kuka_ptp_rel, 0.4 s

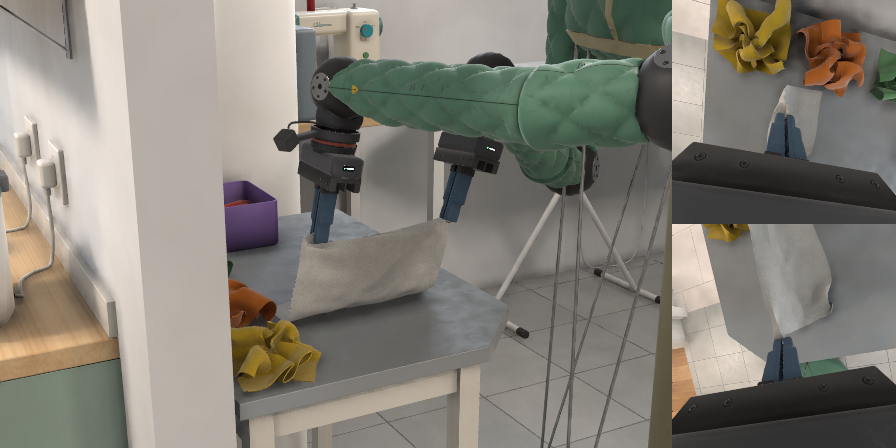R joints -2 0 -45 123 -9 -100 33, 476 129 138, 36 16 -92, 17 -98 -11, 2. L joints 51 44 -75 111 49 -84 75, 692 168 140, 19 3 -98, 17 -99 0, 2. Torso joints 892. Base. Camera 1019 1442 560, -25 -92 -30, -96 27 -2

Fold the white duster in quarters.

R: PTP_REL {A1 0.52, A2 -3.17, A3 -4.00, A4 -8.31, A5 -4.12, A6 1.18, A7 2.11}
R: GRIP(0.2)
L: PTP_REL {A1 -2.33, A2 4.15, A3 -1.38, A4 -1.93, A5 0.26, A6 5.49, A7 -3.41}
L: GRIP(0.0)
